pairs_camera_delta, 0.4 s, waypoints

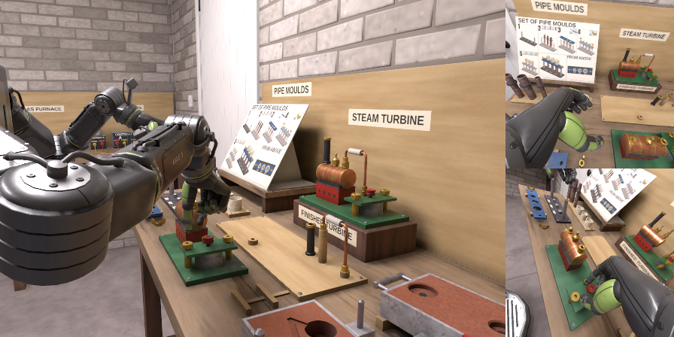R -116 110 744, -19 95 26, 40 -17 90, 13, tips 15 27 124, 15 67 125, 6 44 74, -10 40 66, -21 39 60. L -221 -44 1013, 46 83 -31, -71 13 -69, 62, tips 15 -8 124, 21 -85 125, 4 -86 126, -13 -86 122, -28 -88 109. Camera 1196, -1 -98 -18

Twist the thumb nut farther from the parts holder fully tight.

R: position x=-16 y=+9 z=-3 rotation rx=-3.5 ry=-4.5 rz=-10.6 grip=+3 thumb thumb_x=+0 thumb_y=-1 thumb_z=+0 index index_x=+0 index_y=+1 index_z=+0 middle middle_x=+0 middle_y=+0 middle_z=+1 ring ring_x=+0 ring_y=+1 ring_z=-1 little little_x=+0 little_y=+0 little_z=+0 | L: position x=+0 y=+0 z=+0 thumb thumb_x=+0 thumb_y=+0 thumb_z=+0 index index_x=+0 index_y=+0 index_z=+0 middle middle_x=+0 middle_y=-1 middle_z=+0 ring ring_x=+0 ring_y=-1 ring_z=+0 little little_x=+0 little_y=+1 little_z=+0
